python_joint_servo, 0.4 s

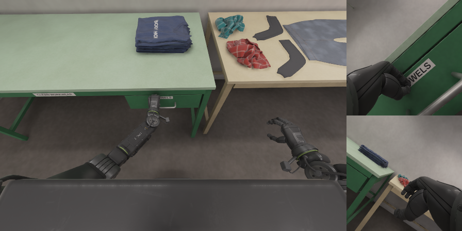R joints 3 104 -73 128 -75 -55 159, 339 -385 868, 56 13 -82, 83 -1 56, 36, tips 13 15 104, 18 63 105, 3 63 105, -10 64 102, -23 66 92. L joints 16 8 -39 63 -89 -30 113, 604 88 711, 71 -2 -71, -71 2 -71, 0, tips 13 -32 103, 18 -40 105, 4 -36 102, -10 -39 101, -24 -43 92. Torso joints 713. Base. Head 0 60. Camera 116 -1 1367, 50 0 -87, 0 -100 0
right.servo_j([0.046, 1.815, -1.267, 2.234, -1.305, -0.954, 2.771])
right.gripper.move(0.036)
right.move_thumb(0.013, 0.015, 0.104)
right.move_index(0.018, 0.063, 0.105)
right.move_middle(0.003, 0.063, 0.105)
right.move_ring(-0.010, 0.064, 0.102)
right.move_little(-0.023, 0.066, 0.092)
left.servo_j([0.285, 0.144, -0.679, 1.097, -1.551, -0.530, 1.978])
left.gripper.move(0.000)
left.move_thumb(0.013, -0.032, 0.103)
left.move_index(0.018, -0.040, 0.105)
left.move_middle(0.004, -0.036, 0.102)
left.move_ring(-0.010, -0.039, 0.101)
left.move_little(-0.024, -0.043, 0.092)
torso.move(0.713)
base.move(0.000, 0.000, 0.000)
head.move(0.000, 1.050)

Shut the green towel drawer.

right.servo_j([0.047, 1.813, -1.264, 2.232, -1.302, -0.949, 2.771])
right.move_middle(0.004, 0.063, 0.105)
left.servo_j([0.316, 0.137, -0.687, 1.052, -1.565, -0.522, 2.009])
left.move_thumb(0.012, -0.035, 0.102)
left.move_index(0.018, -0.041, 0.105)
left.move_middle(0.004, -0.041, 0.105)
left.move_ring(-0.010, -0.043, 0.102)
left.move_little(-0.023, -0.044, 0.092)
